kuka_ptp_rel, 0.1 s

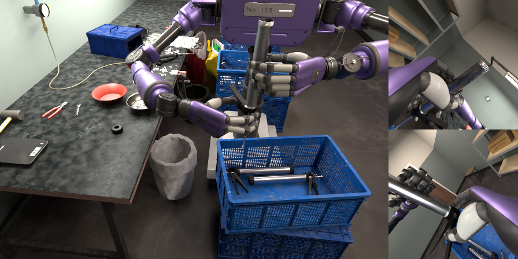R joints 55 43 -55 87 138 -56 16, 716 -110 993, -58 81 -9, 81 56 -18, 91, tips 24 29 217, 43 141 219, 9 152 218, -17 75 98, -39 73 89. L joints 94 41 -95 108 43 6 133, 719 -84 1206, -31 -95 -3, -95 32 -2, 66, tips 26 -36 218, 37 -128 219, 7 -128 219, -21 -129 213, -48 -133 191. Torso joints 406. Camera 1700 -213 1635, -78 -9 -62, -12 99 0

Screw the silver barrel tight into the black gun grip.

R: PTP_REL {A1 -0.61, A2 0.70, A3 0.14, A4 1.36, A5 -0.23, A6 1.73, A7 0.59}
R: GRIP(76.8)
L: PTP_REL {A1 -3.09, A2 0.23, A3 3.85, A4 1.51, A5 -0.18, A6 -3.89, A7 -1.31}
L: GRIP(66.4)
